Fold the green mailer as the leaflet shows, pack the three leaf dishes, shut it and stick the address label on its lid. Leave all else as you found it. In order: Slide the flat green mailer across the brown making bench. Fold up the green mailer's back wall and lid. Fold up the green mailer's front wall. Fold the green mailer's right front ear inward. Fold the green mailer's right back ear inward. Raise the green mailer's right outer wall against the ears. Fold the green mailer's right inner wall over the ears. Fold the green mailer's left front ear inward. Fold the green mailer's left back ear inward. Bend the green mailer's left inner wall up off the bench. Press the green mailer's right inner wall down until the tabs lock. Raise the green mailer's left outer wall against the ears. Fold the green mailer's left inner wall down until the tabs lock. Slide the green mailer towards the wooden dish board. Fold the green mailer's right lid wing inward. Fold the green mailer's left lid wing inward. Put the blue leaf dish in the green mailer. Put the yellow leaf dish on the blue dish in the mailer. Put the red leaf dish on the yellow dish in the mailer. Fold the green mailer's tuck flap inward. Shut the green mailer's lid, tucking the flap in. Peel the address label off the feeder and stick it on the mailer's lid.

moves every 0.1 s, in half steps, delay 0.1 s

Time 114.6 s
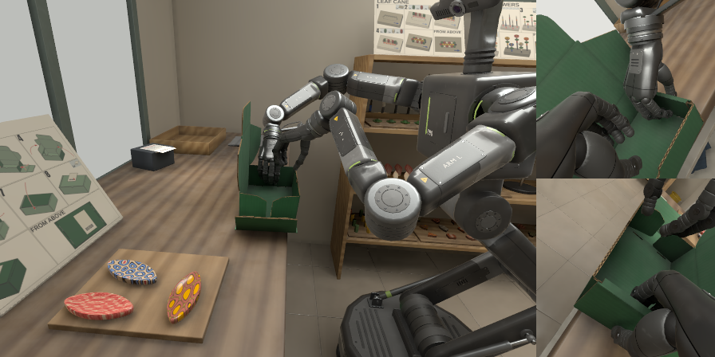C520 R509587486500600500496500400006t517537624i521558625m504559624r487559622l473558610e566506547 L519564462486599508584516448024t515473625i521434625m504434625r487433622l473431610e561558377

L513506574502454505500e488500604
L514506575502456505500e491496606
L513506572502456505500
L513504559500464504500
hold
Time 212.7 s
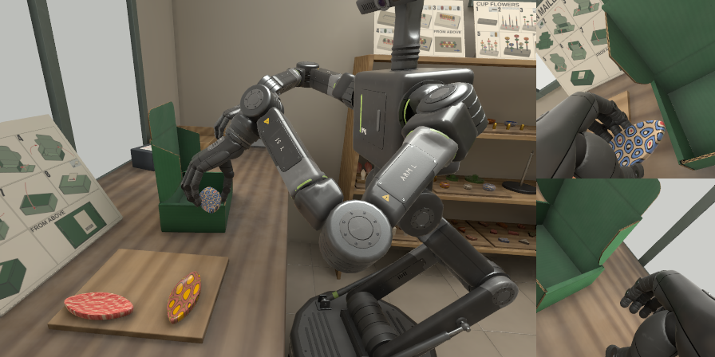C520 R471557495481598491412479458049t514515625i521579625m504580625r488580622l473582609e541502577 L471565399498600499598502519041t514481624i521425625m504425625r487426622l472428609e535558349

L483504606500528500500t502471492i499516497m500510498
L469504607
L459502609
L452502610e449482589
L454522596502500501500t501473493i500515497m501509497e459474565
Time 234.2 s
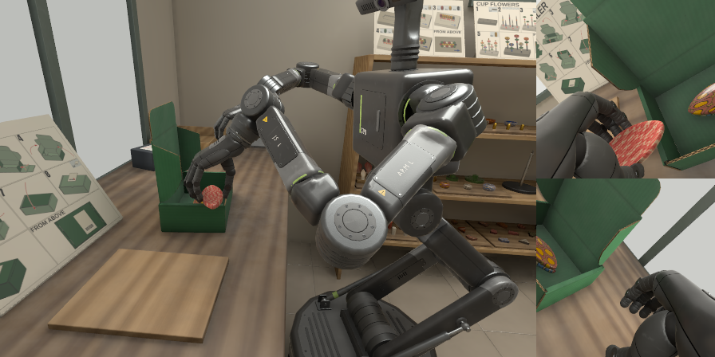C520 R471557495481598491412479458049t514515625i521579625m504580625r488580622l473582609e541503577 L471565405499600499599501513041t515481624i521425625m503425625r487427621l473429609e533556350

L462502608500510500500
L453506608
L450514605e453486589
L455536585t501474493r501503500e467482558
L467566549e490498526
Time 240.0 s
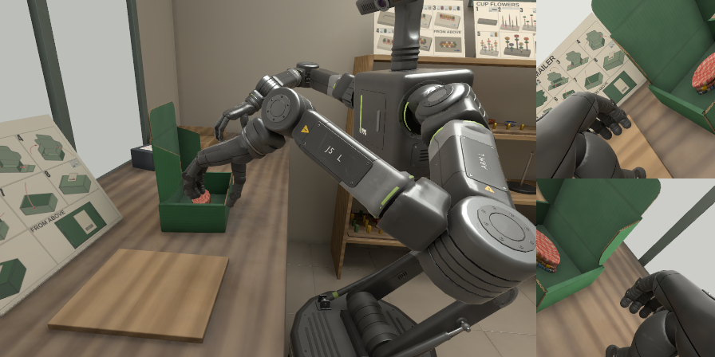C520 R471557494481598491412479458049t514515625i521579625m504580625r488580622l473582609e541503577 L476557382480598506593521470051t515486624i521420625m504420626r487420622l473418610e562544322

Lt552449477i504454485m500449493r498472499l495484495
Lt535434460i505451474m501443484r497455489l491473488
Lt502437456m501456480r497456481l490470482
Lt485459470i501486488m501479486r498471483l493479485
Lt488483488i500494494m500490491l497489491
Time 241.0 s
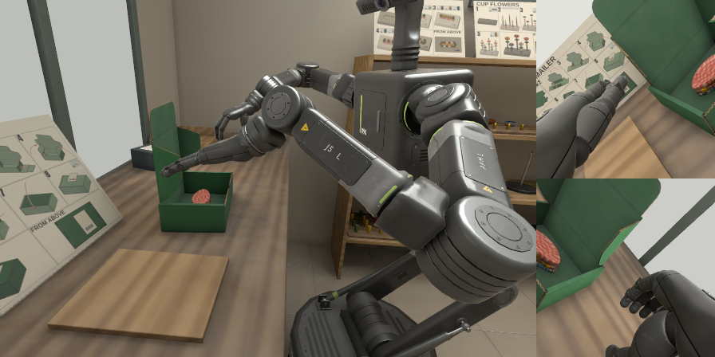C520 R471557494481598491412479458049t514515625i521579625m504580625r488580622l473582609e541503577 L476555383479598506593521471029t556397575i526357597m504348605r482356598l460378585e560544323

L500408592501480512500
L498410591502482514500t501500499m500498497
L491414593502482514500t501500500m500499499
L476428597501486512500t500500501m500501501
L457444599501490507500t499500500
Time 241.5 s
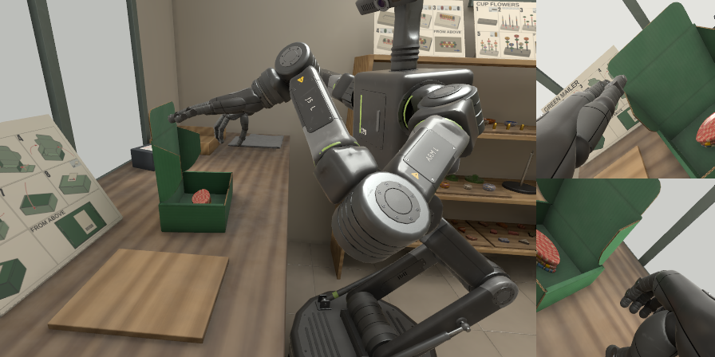C520 R471557495481598491412479458049t514515625i521579625m504580625r488580622l473582609e541503577 L475534404469595504594532486030t556396574i527356597m504345600r482355597l460377585e535541338

L438464602500496504500m500501500
L427478599500500504500m500500499
L422494594500500504500m500500499
L427510583501500507500m500500501
L450540556m500500501e486514540
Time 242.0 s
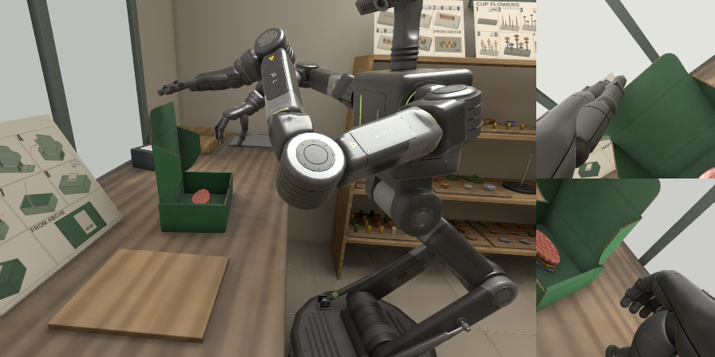C520 R470557495481598491412479458049t514515625i521579625m504580625r488580622l473582609e541503577 L461526428465594503593535490030t555396574i527356597m504347601r482355597l460377585e517535361

L480566524
L510570502
L528558497
L542548499501500503500m500500499
L548554500500500500500i500505506m500502503
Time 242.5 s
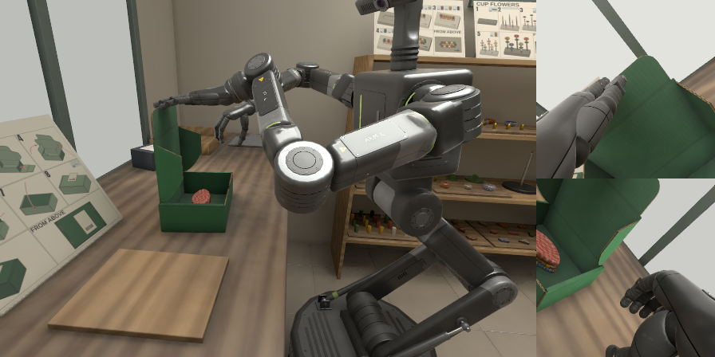C520 R471556495481598491412479458049t514515625i521579625m504580625r488580622l473582609e541503577 L456536436461592504591539490033t555396574i527353592m504344599r482353595l460377585e517541365

L551562499500500500500
L549572498499500497500i500507508m500504505
L541584497498500495500i500507509m500509511r500506508
L530596496498500490500i500508511m500511513r500507509
L515594496499500488500i500508510m500511512r500508509e531540485
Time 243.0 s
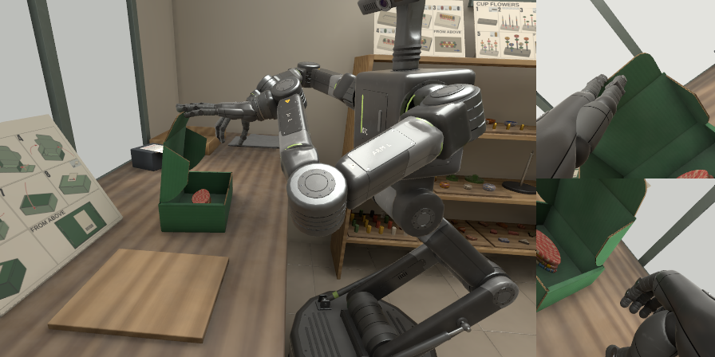C520 R471556495481598491412479458049t514515625i521579625m504580625r488580622l473582609e541503577 L468544437450586505586550491035t555396574i527351590m504340594r482351592l460377585e522550361

L511572496501500494500i500506507m500506505r500502503e526528486
L511548496i500500501m500504502r500499500
Li500498498r500499498
L502510496i500497497
Li500500499m499506505
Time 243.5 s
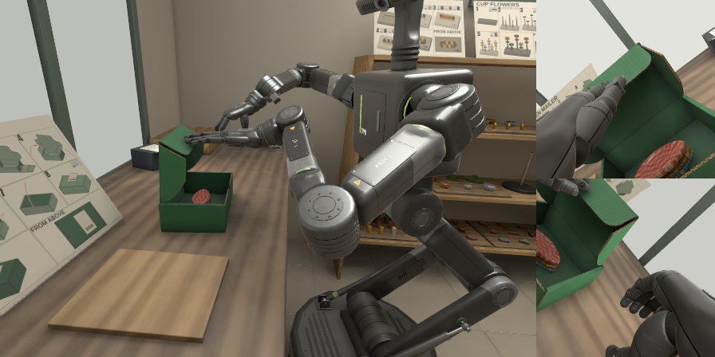C520 R471557495481598491412479458049t514515625i521579625m504580625r488580622l473582609e541503577 L471559436451587505587549491029t555396574i527357598m505347601r482356599l460377585e528557358

Li500500499m499502502r500498497
Li500499498
R500492496 L502498495r500498496
R494460489502506495500 L512462492499500493500r500498496
R486422478504512491500 L523422484500502491500r500498496
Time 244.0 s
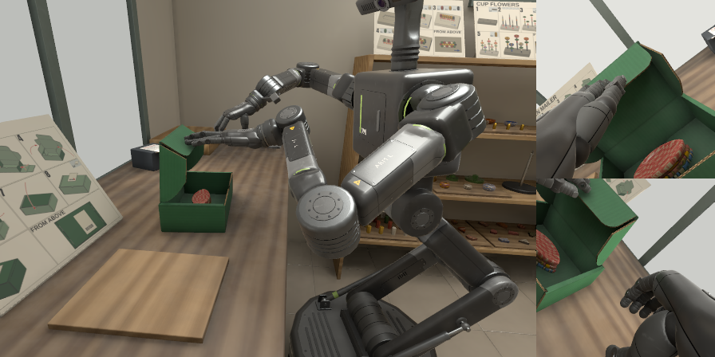C520 R471556495481598491412479458049t514515625i521579625m504580625r488580622l473582609e541503577 L471559436452588505587548491029t555396574i527357597m505346600r482356599l460377585e528557358

R482396472506516487500 L531412455499510488500m499502503r500498496
R483390470506516487500e466426454 L533430423499518488500m500502503r499498495e525454421
R483390470506516487500e470424451 L531458393498526490500m500499500r500500498e567462381
R485396471506516487500e475428449 L528476381499530493500r500500499e601466366
R491430481504512491500 L525488377499532493500m500498498e626466368
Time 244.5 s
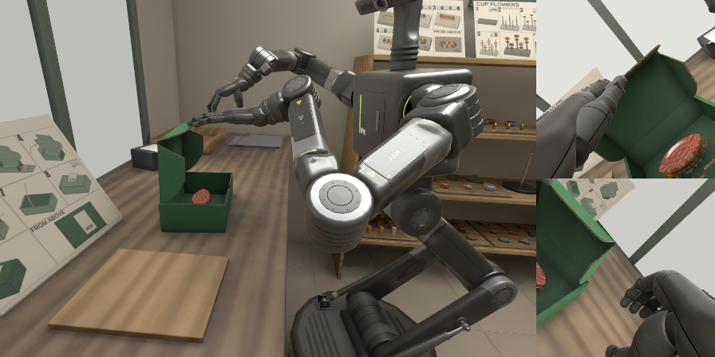C520 R467535490490599496406489468049t514515625i521579625m504580625r488580622l473582609e534489568 L477544424459591508589541481029t555396574i527357597m504349604r483355597l460377585e530547347

R497466492 L521494380499532493500r500500501
L510502390499534493500r500500501
R497498497 L499512401499538493500
R481490465501502498500 L485522412498540495500
R461480425502506496500 L476530421498540495500
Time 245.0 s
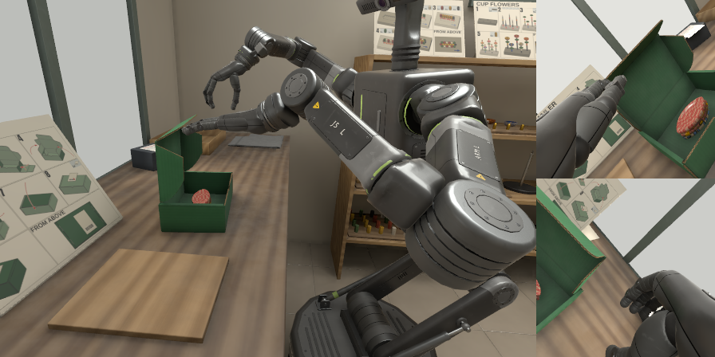C520 R465526487494600498404493473049t514515625i521579625m504580625r488580622l473582609e532482563 L480544397468593516582536456029t555396574i527357597m504347602r483355597l460377585e559538321

R450472396502506495500 L468540426498540495500
R447474390503508493500 L463542431498542495500
R448476391501508492500e444468382 L460544442495542496500
R449484394501508494500e448478378 L460544458495544496500
R451494394501506494500e454490378 L456544476495544496500
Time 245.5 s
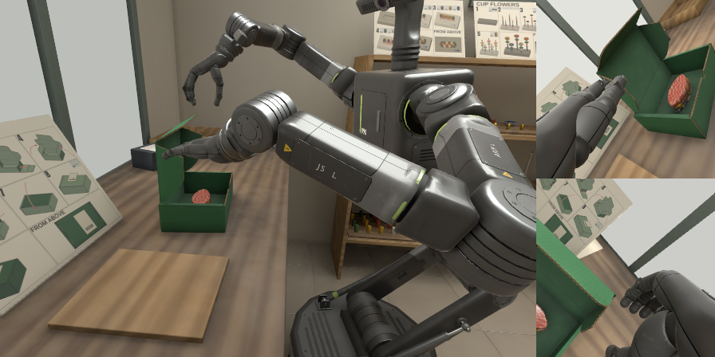C520 R454521465499600500402499478049t514515625i521579625m504580625r488580622l473582609e518474541 L473553380478595523565532431029t555396574i527357597m504347602r483355598l460377585e563538319

R451506394501504494500e455506376 L454544490496544498500
R451514394501504494500e458518371 L449546501496542498500
R455518401500504496500e467526380 L452544504494538499500
R472512435501504498500 L468528507496526500500
R490504474
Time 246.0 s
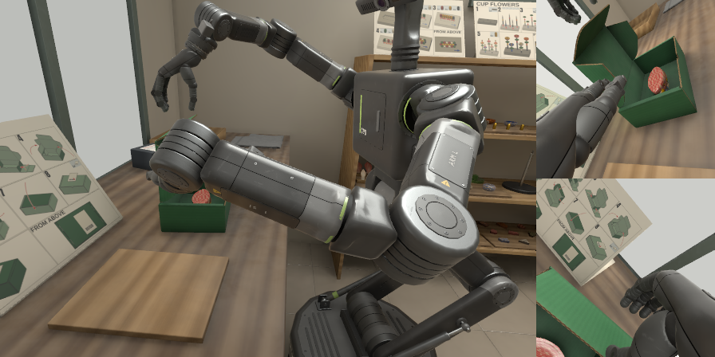C520 R442523440505600501402506482049t514515625i521579625m504580625r488580622l473582609e507476511 L461565377490596526538528412029t555396574i527357597m504347602r483355598l460377585e546544330

R502496501
hold
hold
hold
hold
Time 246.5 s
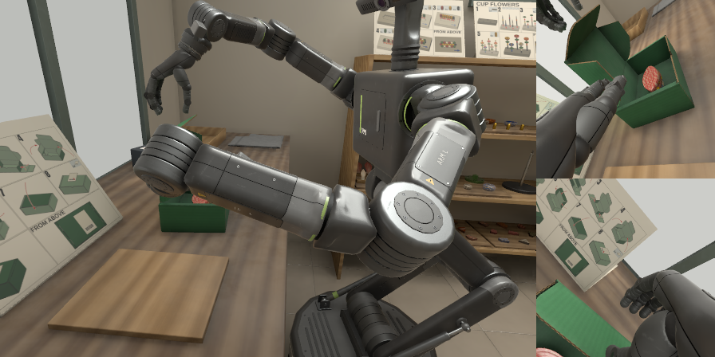C520 R441524436505600501402505483049t514515625i521579625m504580625r488580622l473582609e507477507 L460566378490596526533527410029t555396574i527357597m504347602r483355598l460377585e543544332

R498500504 L499498502
hold
hold
hold
hold
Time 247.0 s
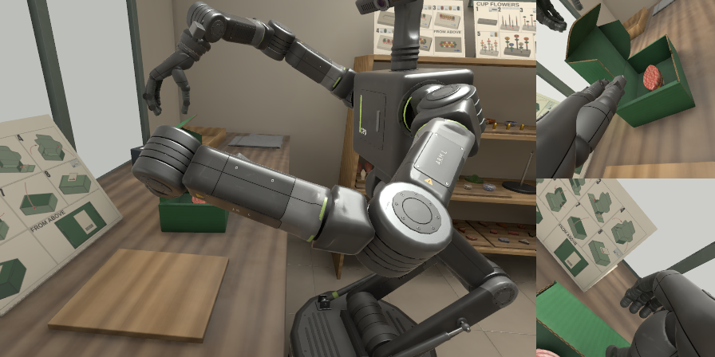C520 R440524437505600501402505483049t514515625i521579625m504580625r488580622l473582609e507477507 L459566378490596526533527410029t555396574i527357597m504347602r483355598l460377585e543544332

R504528502 L503498523
R504558502 L502498545
R505576502 L500498553
R509566504499500502500e491522511 L501496542
R527554503498500510500e500502520 L508500526
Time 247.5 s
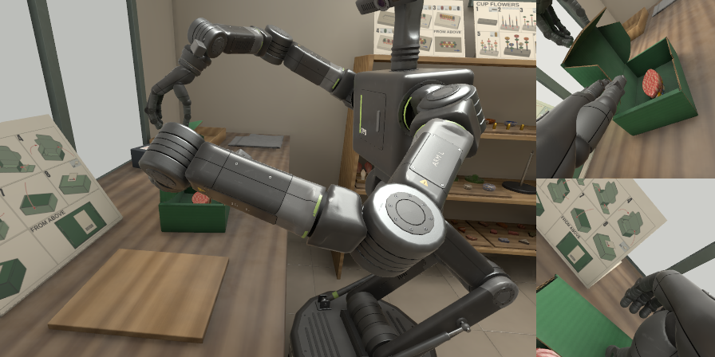C520 R441534436505600501402505483050t515514625i521579625m504580625r488580622l473582609e505480508 L459566384490596526533527410029t555396574i527357597m504347602r483355598l460377585e542545333

R544542505495500522500e508486530 L518506513
R561532506494500532500t501500500e516474533 L527514503
R569532507494500537500e518472532 L533522504
R572536506493500539500e511482518 L536530503m501500500
R570544505493500541500e504494506 L536534503
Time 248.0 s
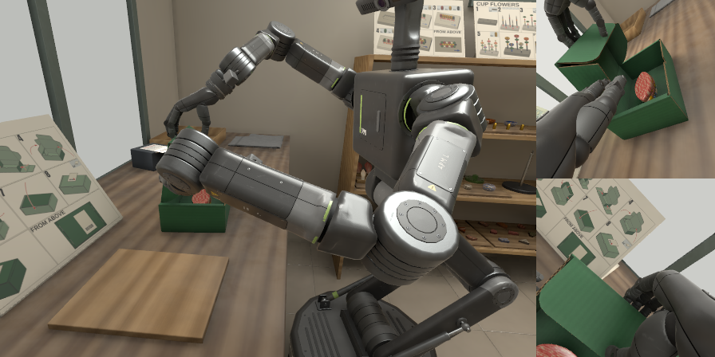C520 R451543437484599498403484483050t515514624i521580625m504580625r488580622l473582609e507477515 L464570387490596526533527410029t555396574i527357597m504347602r483355598l460377585e545547332

R568552505493498541500 L534540502
R562554504492498538500 L530540502
R540536503493500525500 L519526502
R519518502
R504504500498500504500i500498501
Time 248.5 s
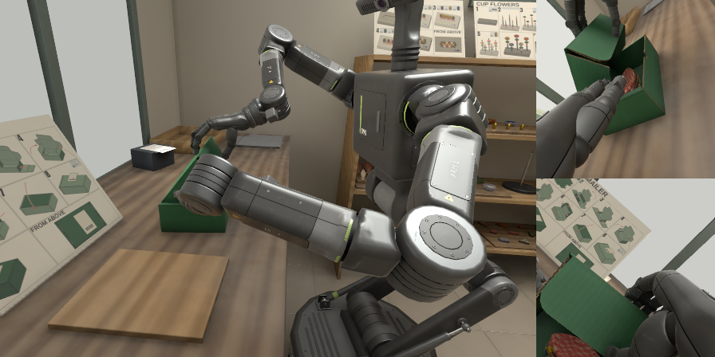C520 R463553437458590493411457484051t515514624i521581625m504580625r488580622l473582609e506480514 L471578387490596526533527410029t555396574i527357597m504347602r483355598l460377585e553550329

hold
Rt501501500i500497500
Rt501502500
hold
Ri500497500 Lm500499499
L501496503
hold
Rt502503500 L503496503m499499499
Lm499498499
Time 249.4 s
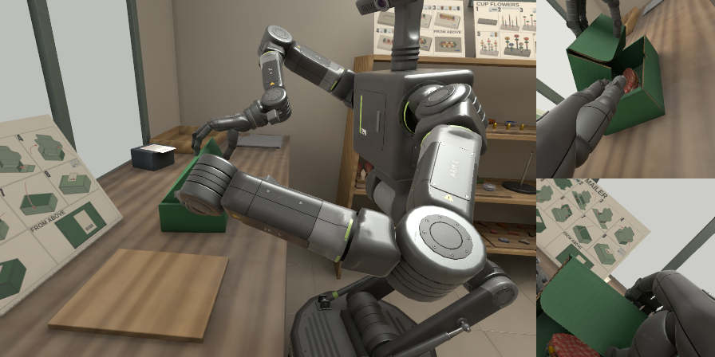C520 R463553437458590492411457484052t514513624i521580626m504580625r488580622l473582609e505480513 L471578387490596526533527410029t555396574i527357597m505347603r483355598l460377585e553550329

Ri500496499
Rt502504500
R504504502501500503500 L501498498m501498497
R516526503500500511500 L504502477m501498498
R529552504497500516500e472566485 L503504455m501498497
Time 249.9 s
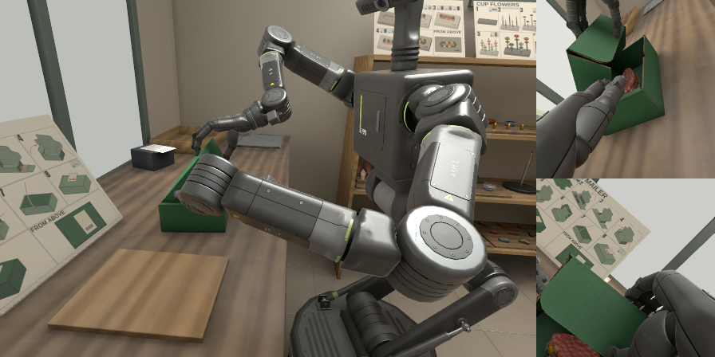C520 R463554437457590492412456484051t515513624i521580625m504580625r488580622l473582609e505480513 L471578387490596526533527410030t555396574i527357597m504346601r483355598l460377585e553550329

R530564502e466586493 L493494448500506500500m500501501e509498495
R519560502498500504500t501504499e472584505 L478480457500512500500m500502502e472482509
R505548502503500488500i501496500e485550509 L465466471498516499500
R505540504504500477500t500502500i501500501m500503500r500503500l500503500 L461462476498516499500
R522526505t500501500 L462462478498516499500
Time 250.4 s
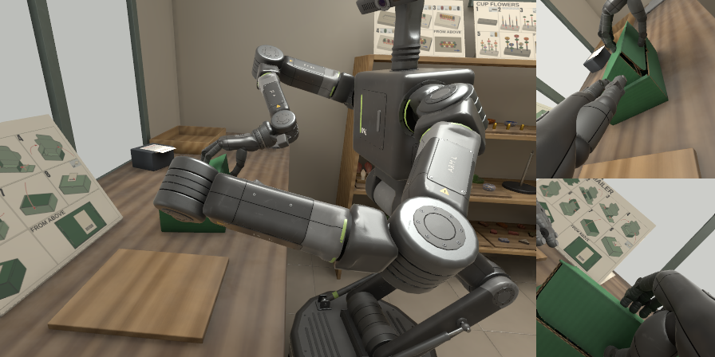C520 R468566437455589492413454484051t516513624i521579625m504580625r488580622l473582609e500495513 L467575376492596526526527407030t555396574i527357597m505346602r483355598l460377585e550548330

R541514506i500501500 L462462476500516500500
R550512505502500496500t499501500i499500500 L462460476500516500500
R545518503502500496500t499498500e496510485 L465462480500514500500
R532526501502500495500m500498500e495512487 L479472488498510499500
R521530503e494530495 L491486496
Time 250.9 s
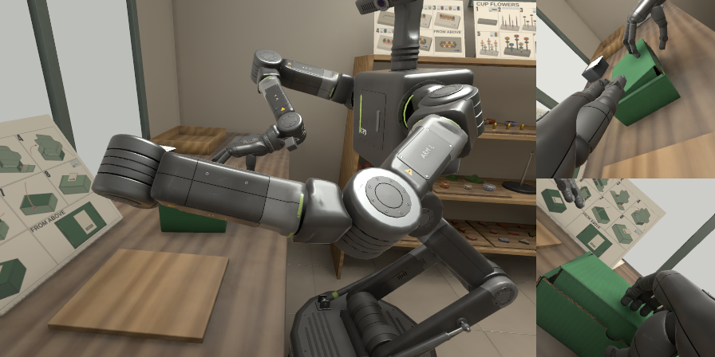C520 R477571438461592493410460484055t516513624i521582626m504584626r488583622l473585609e499498512 L458567371496596528515528405030t555396574i527357597m505346602r483355598l460377585e536541337

R510530502502500496500e492540503
R505528502e493542506
R504518502i500500499m501497499
hold
R501506503i500501500m501496500
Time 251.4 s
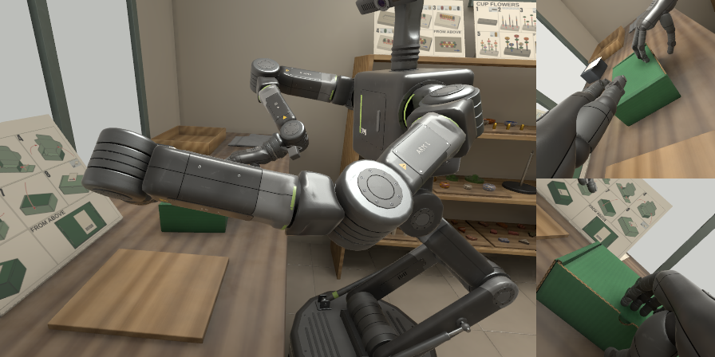C520 R479576438462592494409462484056t516512624i521582625m504584625r488583622l473585609e498504512 L457566370497596527514527405030t555396574i527357597m505346602r483355598l460377585e533539339

R501506503499500497500
Rm500495500
R502482501500504500500t500501500m500499500r500499500l500499500
R504440502501508507500t500506500i500497500m500498500
R495406511502514514500t500515499i500492500m500497500r500497500l499497500e510448493
R484398530502520519500t501527495i500486498m500493499e512440508
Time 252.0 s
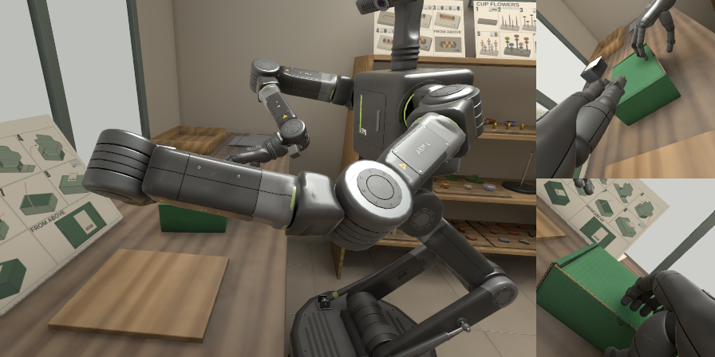C520 R478573438461592495409460486054t516513624i521582625m504583625r488582622l473584609e498503511 L457566370497596527514527405030t555396574i527357597m505346602r483355598l460377585e533539339

R468424556502522521500t499497500i500499500m500499500l500498500e513454525
R451456579502520521500m500498501r500498500l500499500e512478547
R438486593502518519500t499486502i500505501m500498501r500497500l500498500e510494564
R436498596502518519500r500498500l500498500e510502566
R436500596501518518500t501500500m499500500r500498500l500497500e513502559
